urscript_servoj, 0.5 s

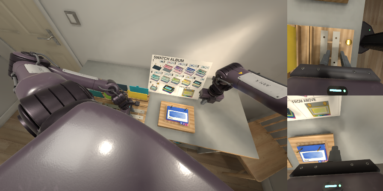R joints 92 1 -126 53 -61 22 121, 595 -58 153, 1 0 -100, 45 -89 0, 0. L joints -15 81 -34 121 -37 -20 42, 273 283 60, 11 -23 -97, -90 -44 0, 33. Torso joints 857. Base. Head 39 58. Camera 110 46 753, 41 33 -85, 62 -78 0
servoj([1.6014, 0.0213, -2.1986, 0.9258, -1.0569, 0.3774, 2.1040]) # right
rq_move(255) # right
servoj([-0.2614, 1.4148, -0.5910, 2.1118, -0.6498, -0.3556, 0.7319]) # left
rq_move(179) # left
set_torso([0.857])
set_base([0.000, 0.000, 0.0000])
set_head([0.6744, 1.0140])

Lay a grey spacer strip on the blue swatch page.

servoj([-0.2462, 1.3072, -0.6192, 2.0224, -0.6469, -0.3853, 0.6533]) # left
set_base([0.000, 0.000, 0.0001])
